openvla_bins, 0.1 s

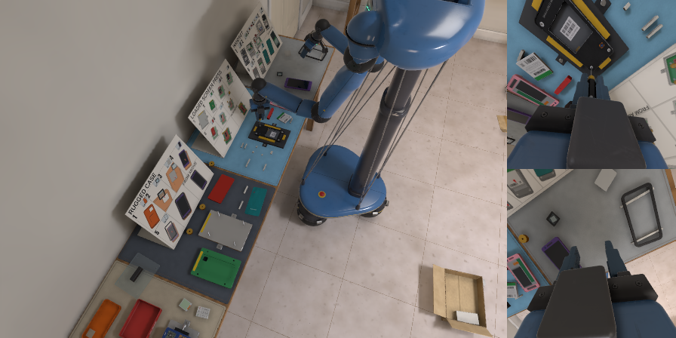R 298 -661 2003, -23 29 93, 65 -67 37, 50. L 33 -271 1838, 3 52 85, -98 17 -7, 16. Base. Camera 1518, -4 -52 -85

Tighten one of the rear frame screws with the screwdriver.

128 128 128 128 128 128 134 128 128 128 129 153 166 0 128 128 128
